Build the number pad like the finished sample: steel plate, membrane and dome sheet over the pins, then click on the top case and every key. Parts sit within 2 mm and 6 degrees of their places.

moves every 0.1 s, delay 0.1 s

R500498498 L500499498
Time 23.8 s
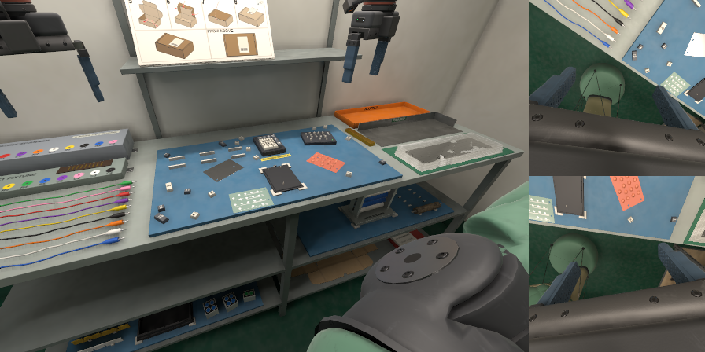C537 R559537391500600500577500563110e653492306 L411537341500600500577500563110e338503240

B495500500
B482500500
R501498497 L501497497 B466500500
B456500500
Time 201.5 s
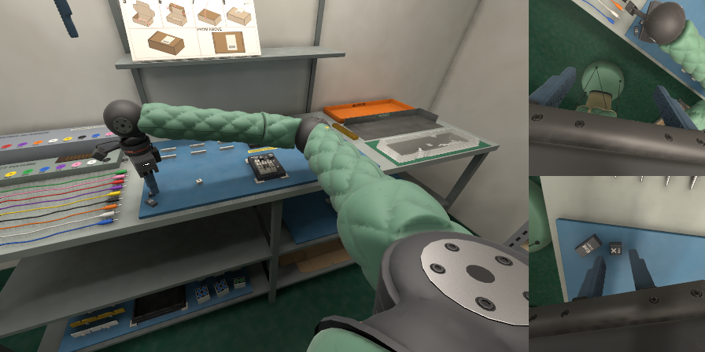C537 R417611372500600500438500578034e538579397 L412513340500600500577500563110e347487236

R499503499
R500502499
R500503499
R500505498
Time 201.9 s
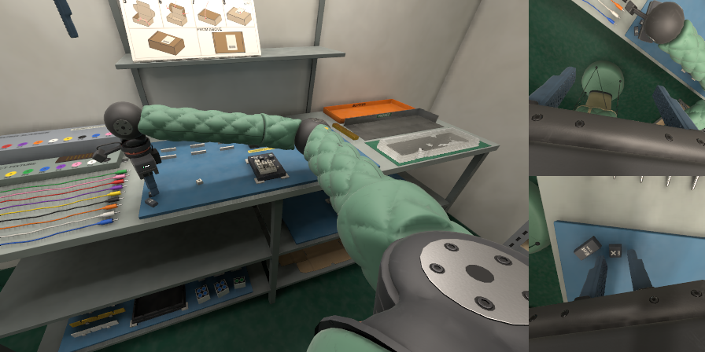C537 R417612372500600500439500579030e538580397 L412513340500600500577500563110e347487236

R500505498
R500503499500500500482
hold
hold
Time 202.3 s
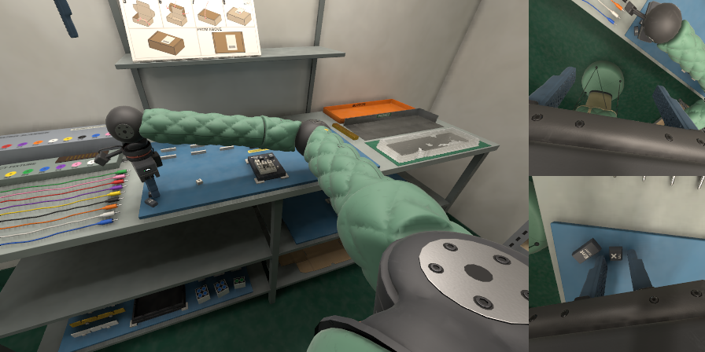C537 R417615372500600500439500579030e538581397 L412513340500600500577500563110e347487236

hold
R500497498
R500490498500500500495
R501482499500502500500
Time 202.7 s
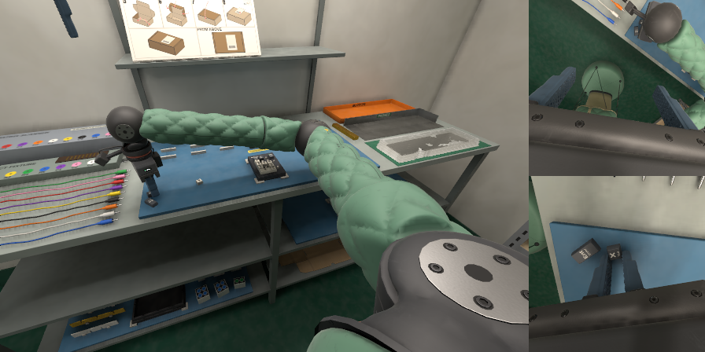C537 R417615372500600500439500579017e538581397 L412513340500600500577500563110e347487236

R510482504501512500500
R520487509501524500500
R531490515500536500500
R538490518499545500500e538497500
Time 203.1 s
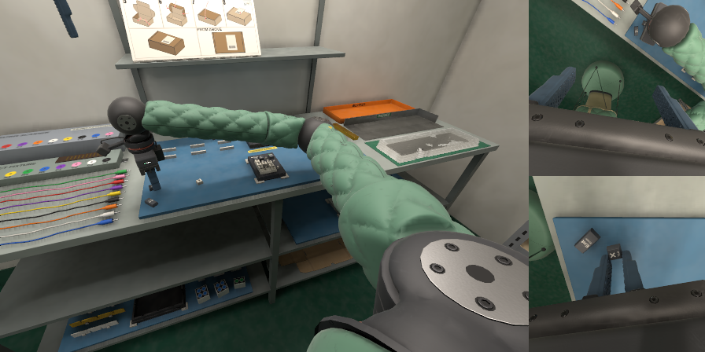C537 R421609374500600501452500588017e542579398 L412513340500600500577500563110e347487236

R541491519500550500500
R541490519500551500500
R541491519500550499500
R541491520500549499500
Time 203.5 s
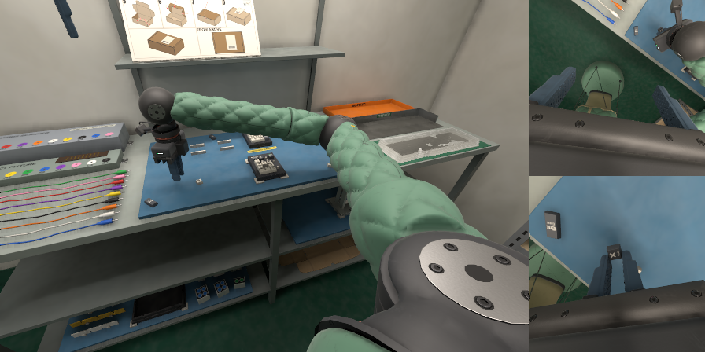C537 R437606382500600500518500598017e559578397 L412513340500600500577500563110e347487235

R542492520500551500500
R541493520500551500500e540496492
R541495519500551500500e539494491
R541495520500551499500
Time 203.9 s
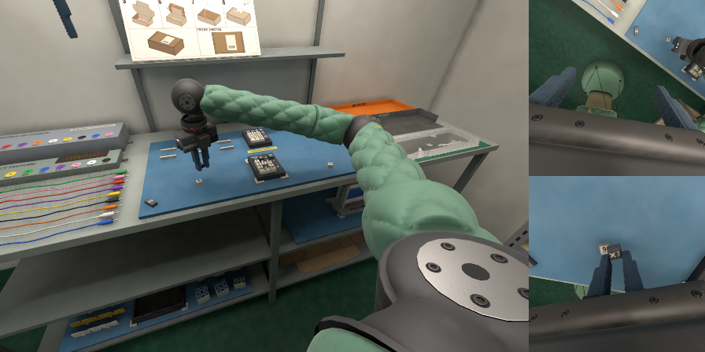C537 R453603390500600500577500564017e576576394 L412513340500600500577500563110e346487235

R540497519500549500500
R541498519500550500500
R541499519500551500500
R541500519500551499500e534495486
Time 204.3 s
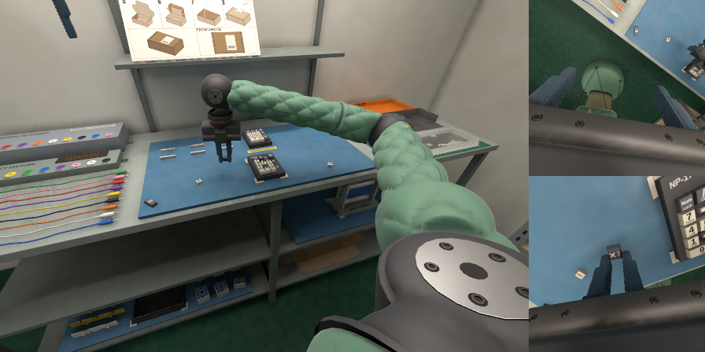C537 R470603399500600500600500497017e593574389 L412513340500600500577500563110e346487235

R541501520500550499500e534493485
R541501519501549500500e532494484
R538501518501547500500e531496484
R533501515500541500500e523496487
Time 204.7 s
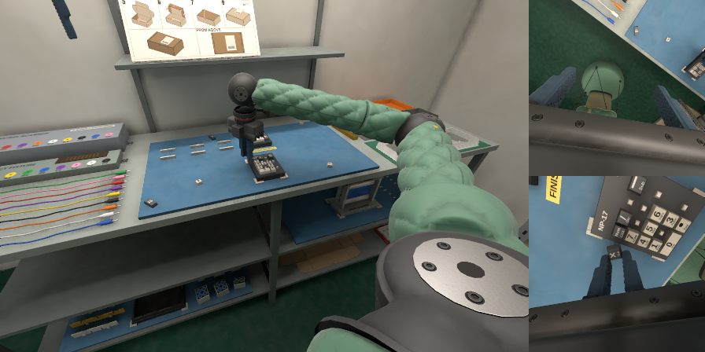C537 R487604407500600500574500432017e609571382 L411513340500600500577500563110e346487235

R525502512500532500500e515495491
R517502508500522500500e510498494
R508500503500511500500
R503499500
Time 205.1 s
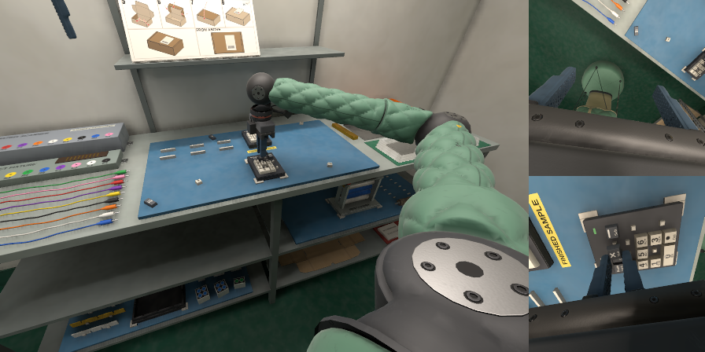C537 R498605413500600500534500406017e617568377 L411513340500600500577500563110e346487235

hold
hold
R497498497
R495498497
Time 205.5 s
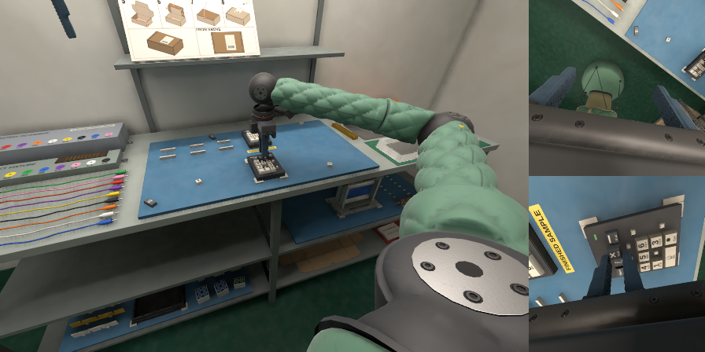C537 R499605413500600500531500405017e618568376 L411513340500600500577500563110e346487235

R496501497
R498504498
R499506499
R500506499
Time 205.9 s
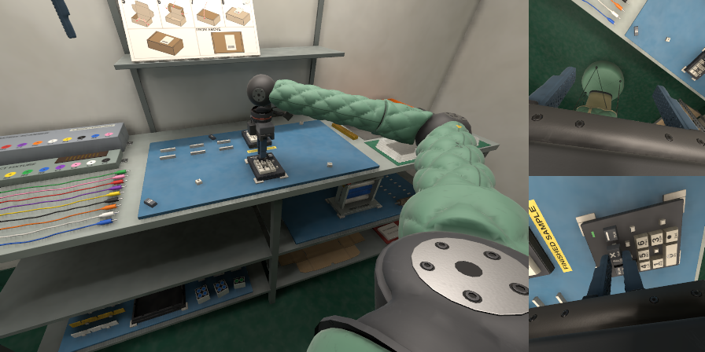C537 R497606413500600500532500405017e617569377 L411513340500600500577500563110e346487235

R500504499
R500501498501500500510
R500498499501500500504
R500498499
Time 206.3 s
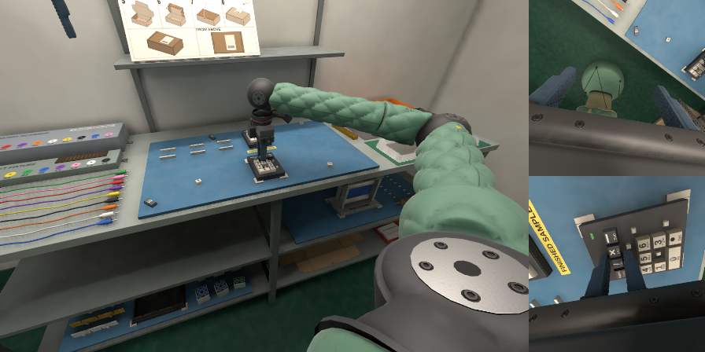C537 R497608413500600500532500405027e617569377 L411513340500600500577500563110e346487235

hold
hold
R500493498
R500488498500500500479
R500489499
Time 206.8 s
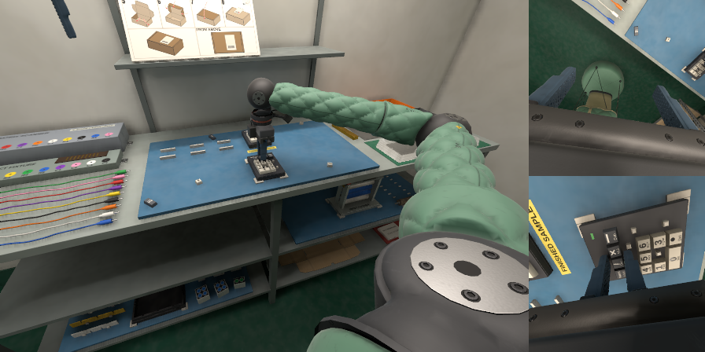C537 R497608413500600500532500405021e617569377 L411513340500600500577500563110e346487235

hold
hold
hold
R505500500
R510502502
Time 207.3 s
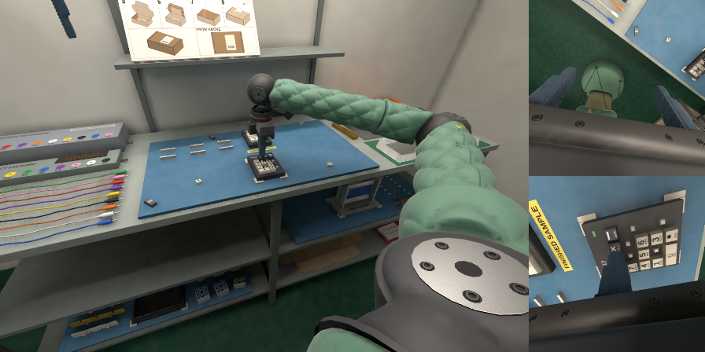C537 R497605413500600500532500405000e617569377 L411513340500600500577500563110e346487235

R510505502
R504507500
R500510499
R499514499
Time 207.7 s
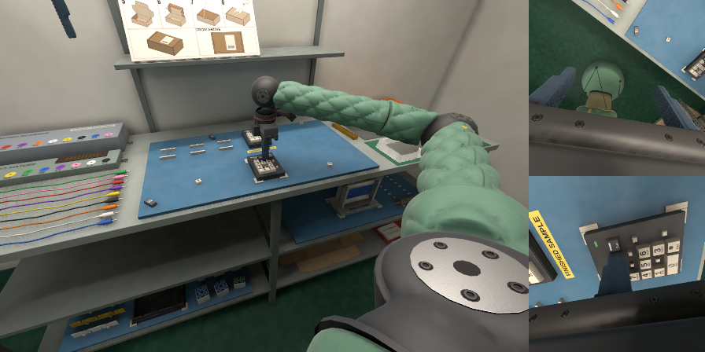C537 R500607414500600500532500405000e620568375 L411513340500600500577500563110e346487235

R500515499
hold
hold
R500500499
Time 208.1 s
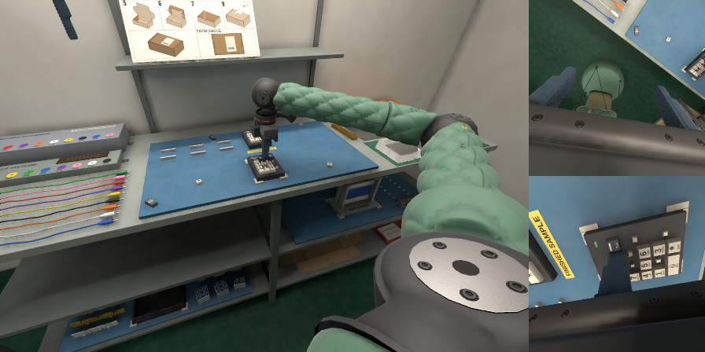C537 R500608415499600501532501405000e620569376 L411513341500600500577500563110e346487237

R498487498499498499534
R489483493500489500500
R478485485501478500500
R466490478501465500500
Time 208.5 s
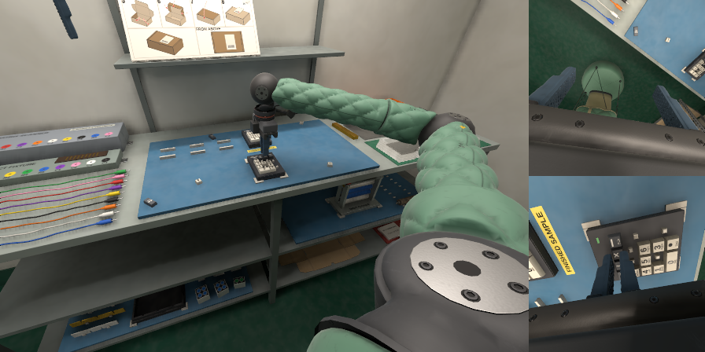C537 R500605414500600500534500406010e618568376 L411513341500600500577500563110e346487236

R457492475500457500500e460506522
R454496475500453500500
R454499475500453500500
R455502475500453500500
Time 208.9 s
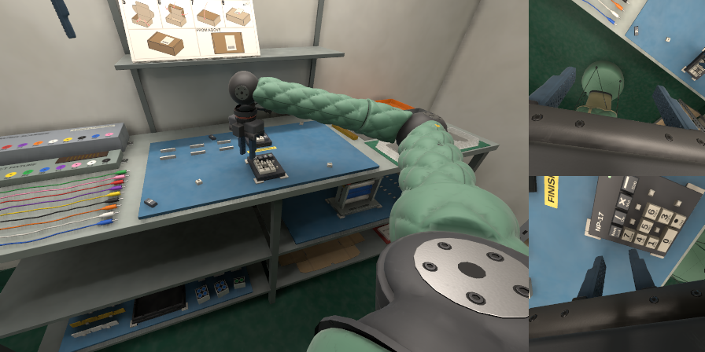C537 R483602405500600500581500441034e605571384 L411513340500600500577500563110e346487235

R455504475500453500500
R454507474500452500500
R455509474500453500500e454511514
R458510476500456500500e456509512
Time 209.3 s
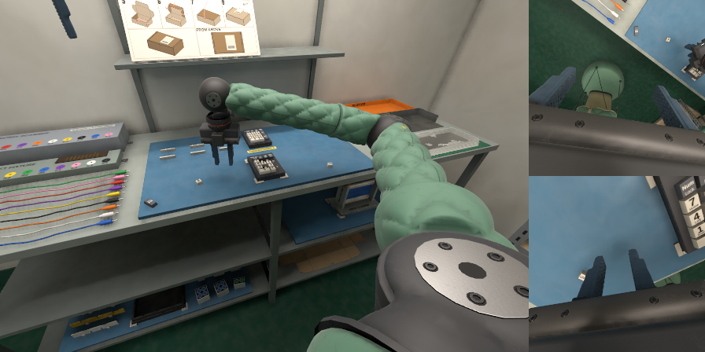C537 R465605395500600500600500504034e588576391 L412513340500600500577500563110e346487235

R463510479500461500500e460510509
R471510483500470500500e468511506
R481508488500479500500e479506504
R491505494500489500500e489505502
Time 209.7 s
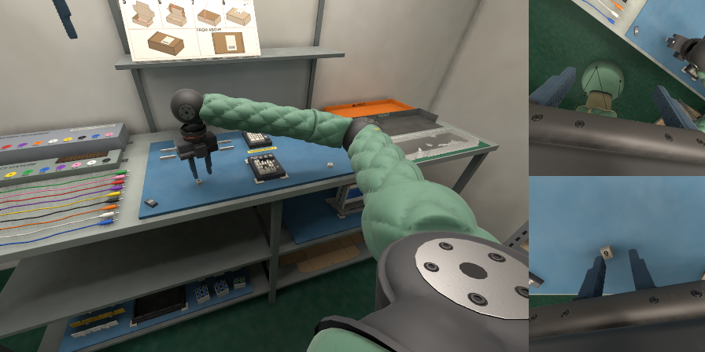C537 R450610386500600500583500556034e573579394 L412513340500600500577500563110e347487235

hold
hold
hold
R500506499
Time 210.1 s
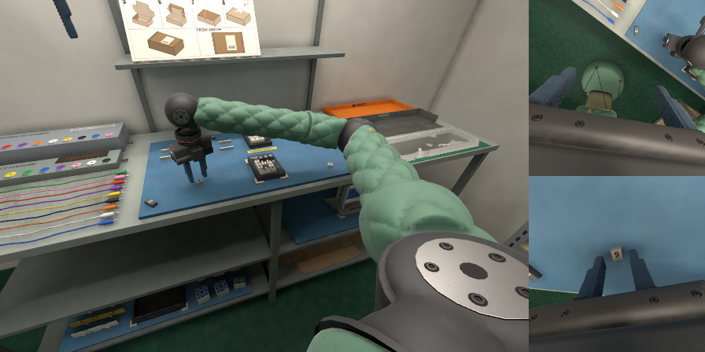C537 R447611385500600500577500564034e570579395 L412513340500600500577500563110e346487235

R500511499500499500500
R501510499
R501504499
hold
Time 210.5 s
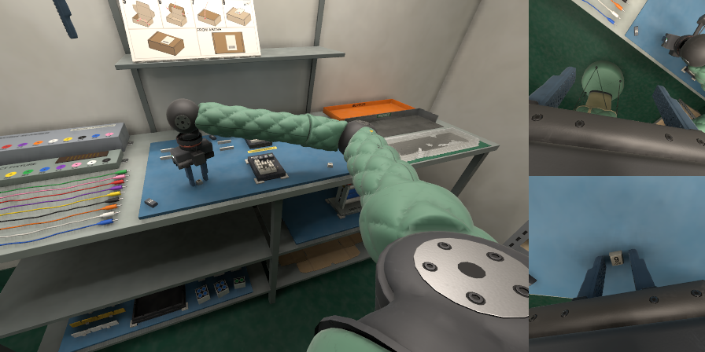C537 R448615385500600500576500565034e571581395 L412513340500600500577500563110e346487235

hold
R499498498501500500478
hold
hold
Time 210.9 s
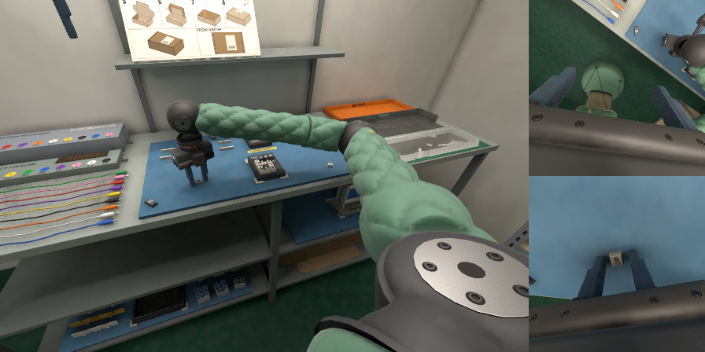C537 R448615385500600500576500564034e571581395 L412513340500600500577500563110e346487235

hold
R500497499
R500492499500500500495
R502487500
R511484504500502500500
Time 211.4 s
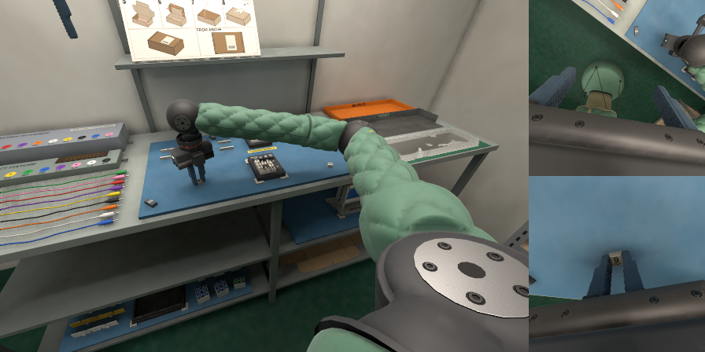C537 R447615385500600500576499565017e571581395 L412513340500600500577500563110e346487235

R523485508500505500500
R535484514500507500500
R543485517500509500500
R547486519500510500500
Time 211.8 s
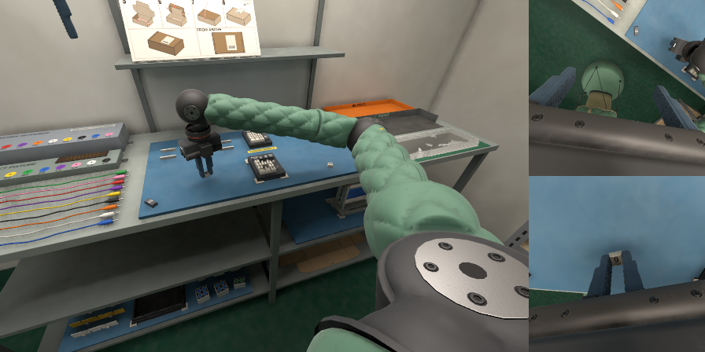C537 R454609388500600500579500561017e579578393 L412513340500600500577500563110e347487235

R546488519500509500500e541488487
R546490519500509500500
R546492519500509500500
R546495519500509500500
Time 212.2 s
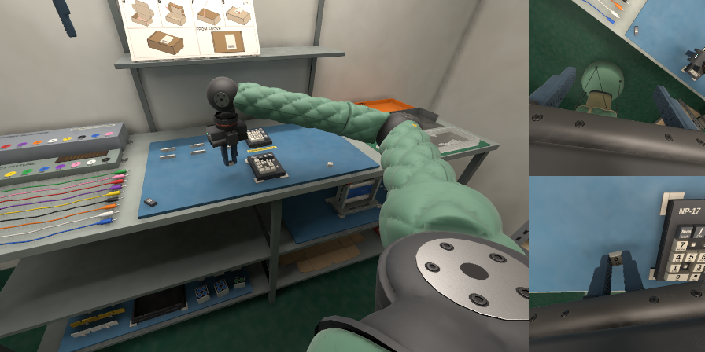C537 R474603397500600500587500549017e598572387 L412512340500600500577500563110e346487235

R545499518500509499500
R543502517500509499500
R538502516500508500500
R528501512500506500500
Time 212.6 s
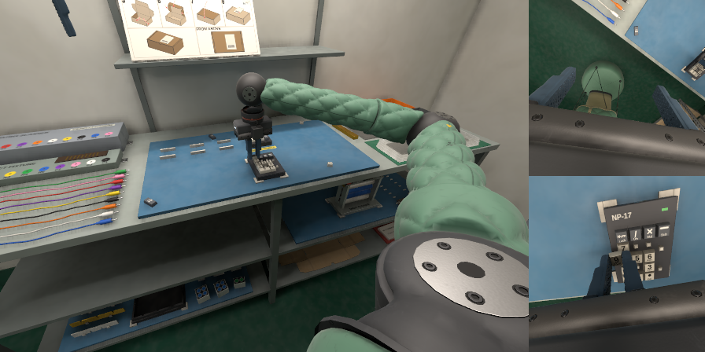C537 R493603405500600500593500537017e614569379 L411512340500600500577500563110e346487235

R519501507
R510501503501502500500
R503499500
hold
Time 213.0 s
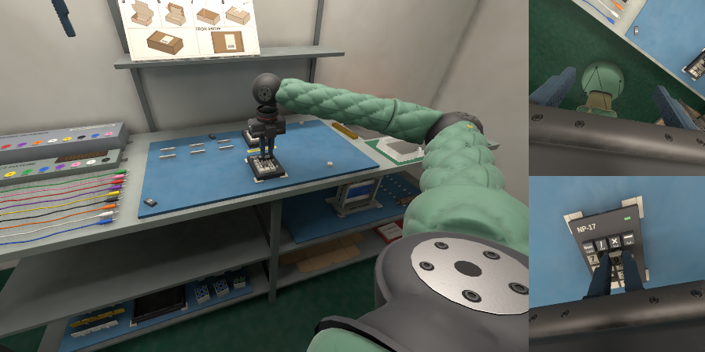C537 R502604409500600500595500532017e622567374 L411512340500600500577500563110e346487235

R500498499
hold
R500501499
R501504498
R501505498
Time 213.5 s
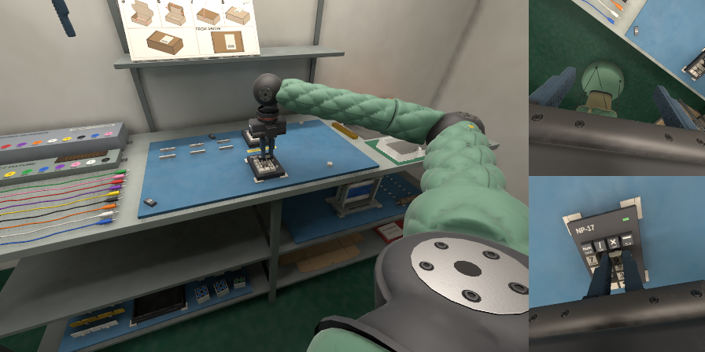C537 R502605409500600500595500531017e622567374 L411512340500600500577500563110e346487235

R500503499
hold
R499499499500500500510
R500499498500500500504
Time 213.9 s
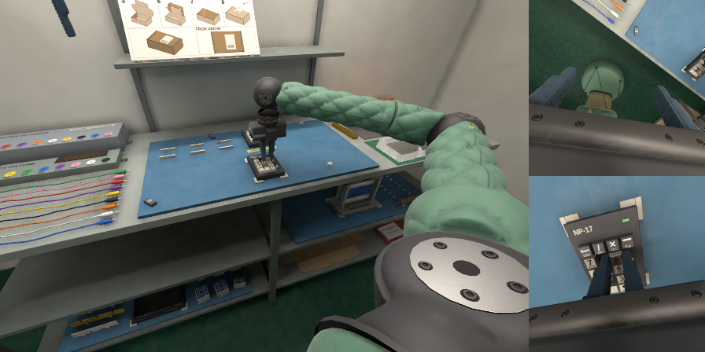C537 R502607409500600500595500531017e622567374 L411512340500600500577500563110e346487235

hold
hold
R500498499
hold
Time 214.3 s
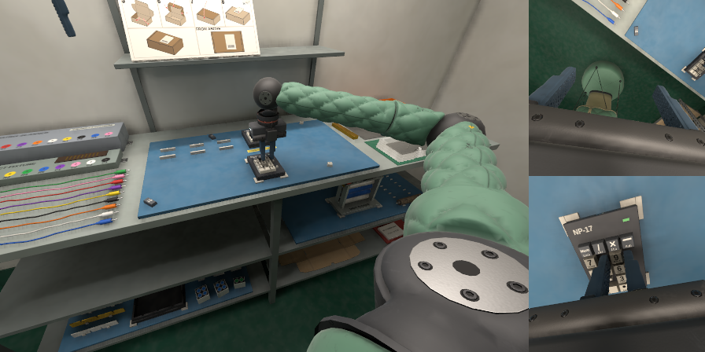C537 R502607409500600500595500531021e622567373 L411512340500600500577500563110e346487235

R500497499
R500494499e495498503
R500491499500500500479
hold
R500496498
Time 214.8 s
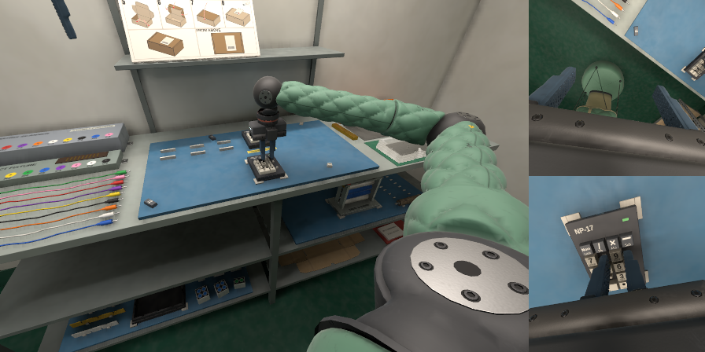C537 R502606409500600500595500531021e622567373 L411513340500600500577500563110e346487235

hold
R499499499
R500504499
R500509499
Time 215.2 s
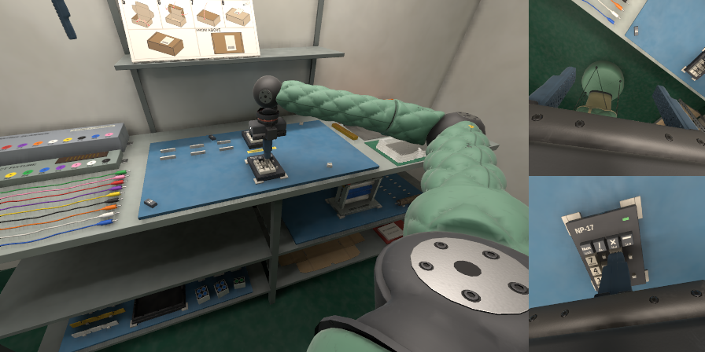C537 R502606409500600500595500531000e622567374 L411513340500600500577500563110e346487235

R500513499
R500514499
R500515499
hold
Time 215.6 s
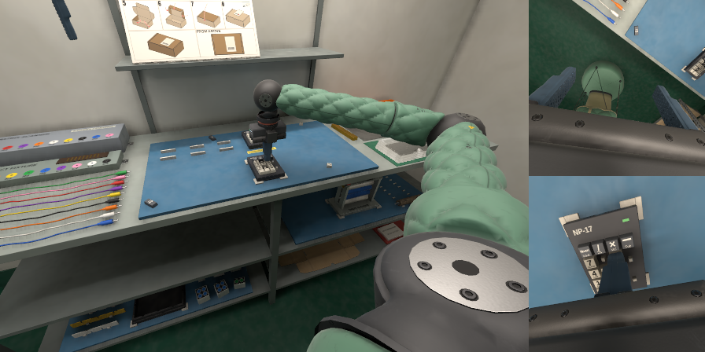C537 R502608410499600501595501531000e622568374 L411513340500600501577500563110e345487236

hold
hold
R499500499
R498487498500500499540
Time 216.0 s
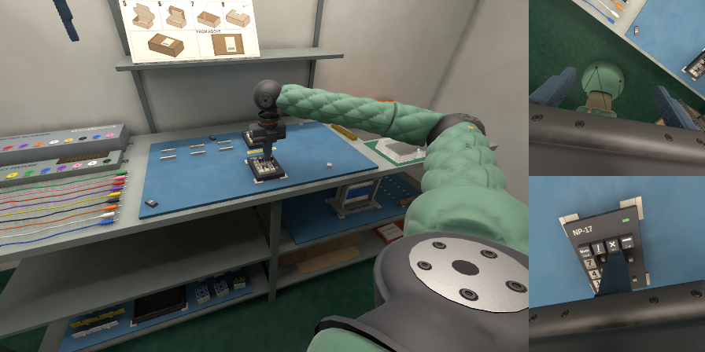C537 R502608410499600500595500531000e622568375 L411513341500600500577500563110e346488237

R488484492500503500540
R477485484500507500540
R465491476500510500540
R458493473501512500521e463507522
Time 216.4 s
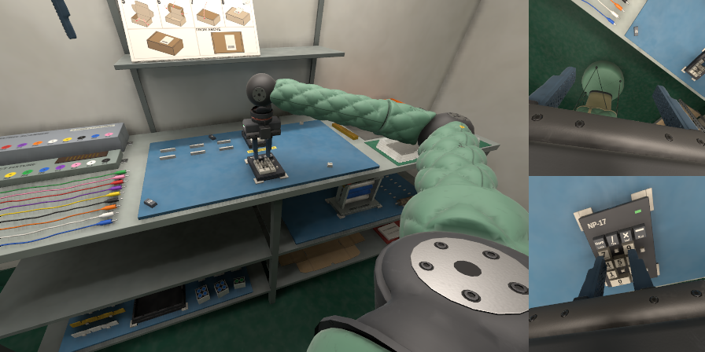C537 R497604407500600500596500527032e618568376 L411513340500600500577500563110e345487235

R454495472500513500500
R455496473500514500500
R454498472500514500500
R453498471500514500500
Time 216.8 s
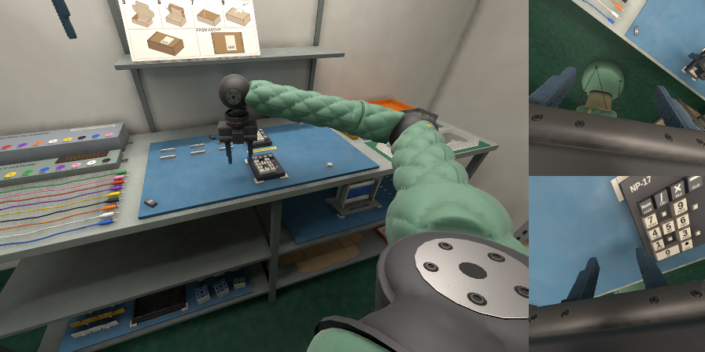C537 R478602395500600500600500506053e603571385 L411513340500600500577500563110e346487235

R453499471500513500500
R453501471500514500500e449510516
R454503472500514500500e449509514
R455504473500514501500e449510511
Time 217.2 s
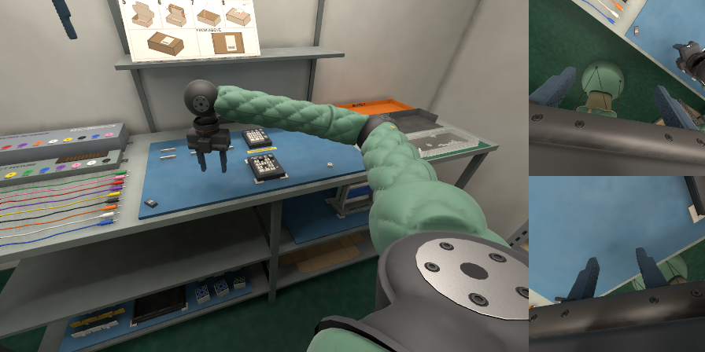C537 R461603385501600500599499489053e583576392 L412513340500600500577500563110e346487235

R455506472500513501500e447512509
R454506472500513500500e448501509
R454507472500513500500e449493508
R455507472501514501500e449497505
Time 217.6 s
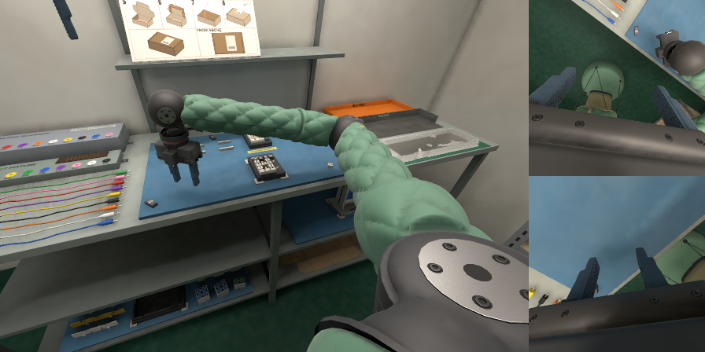C537 R443606374501600500596499471053e563578396 L412513340500600500577500563110e346487235

R457507473500513501500e450504502
R463507477500511500500
R471507482500508500500
R481506488500506501500
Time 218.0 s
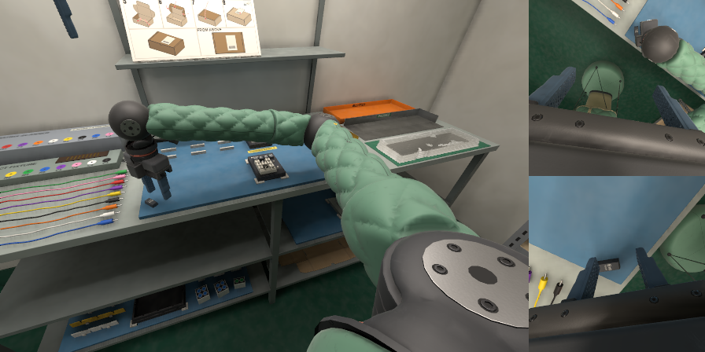C537 R424609363501600500588499452053e544577398 L412513340500600500577500563110e347487236

R491503493500503501500
hold
hold
hold
R497501500
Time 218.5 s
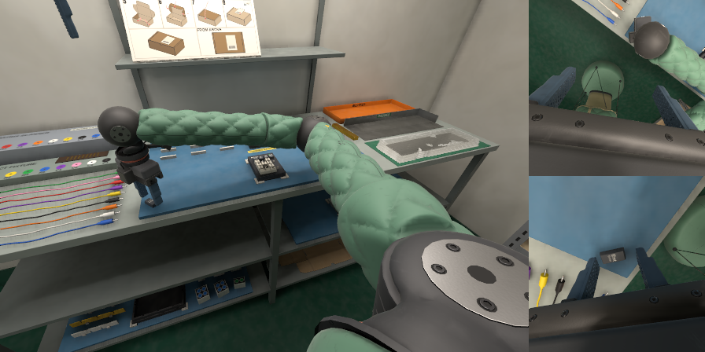C537 R420611361500600500586500449053e538578398 L412513340500600500577500563110e347487236

R494503500500501500500
R495506499
R498508499
R500507499
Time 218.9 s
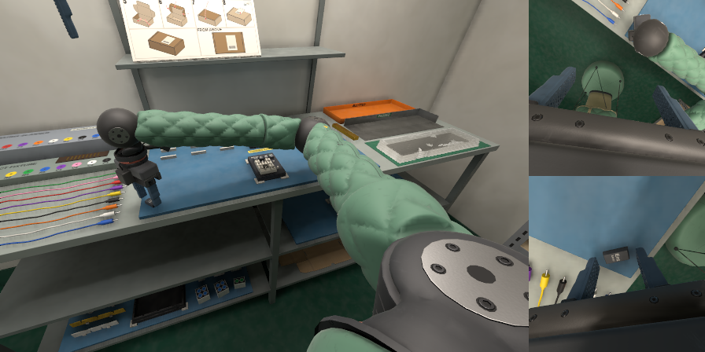C537 R419613362500600500586500448053e537579397 L412513340500600500577500563110e347487236

R500503499500500500478
hold
hold
hold
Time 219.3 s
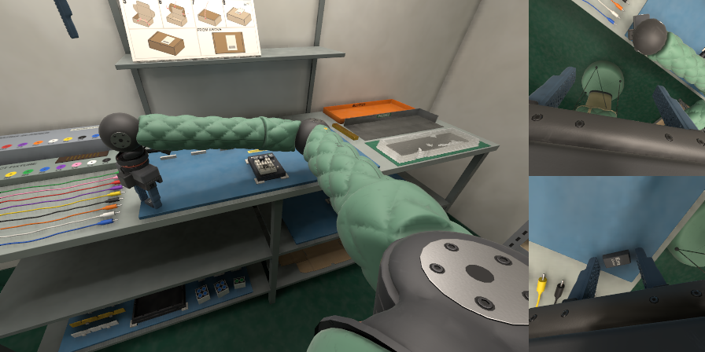C537 R419615362500600500586500448040e537580397 L412513340500600500577500563110e347487236

R500498498
R500493498
R502487500501498500495
R512485504501491500500
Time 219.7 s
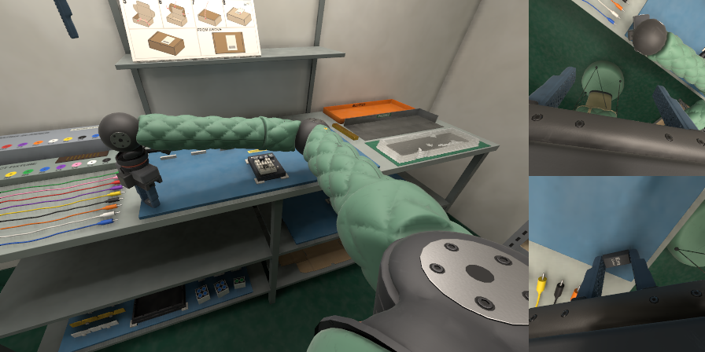C537 R419614361500600500586500448036e537580397 L412513340500600500577500563110e347487236

R525487509500481500500
R539488515500471500500
R547488518500465500500
R551488520500462500500e552491497
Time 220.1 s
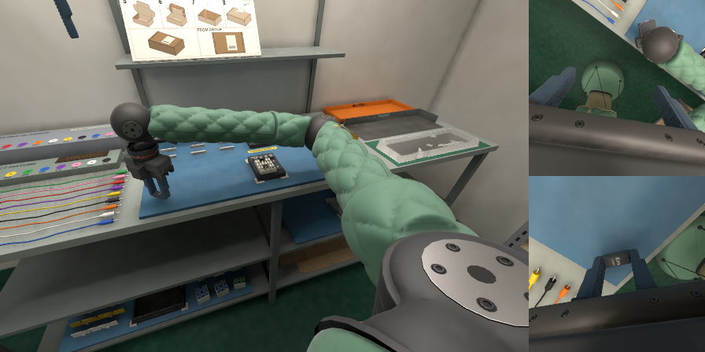C537 R426610364500600500594500465036e547577398 L412513340500600500577500563110e347487236

R551489520500462499500e552491495
R550490520500461499500e554491493
R551491520500460499500
R552492520500460500500
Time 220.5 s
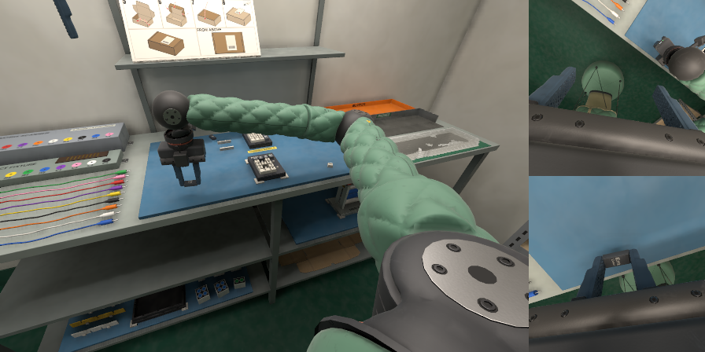C537 R448605374500600500597500524036e570573396 L412513340500600500577500563110e346487235

R551493520500461500500
R552495520500460499500
R551496520500461499500
R552498521501460499500
